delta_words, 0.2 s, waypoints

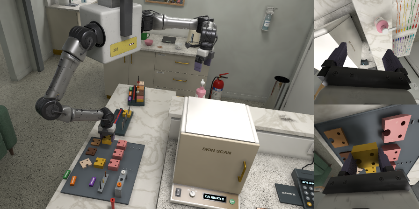R -231 1039 1143, 1 100 0, 99 -1 -15, 54. L 291 575 1260, 0 100 0, 62 0 79, 94. Base. Camera 1134, 4 56 83, 100 -7 0

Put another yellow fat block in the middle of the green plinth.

R right 13 up 15 away 49 close 9 B500500500
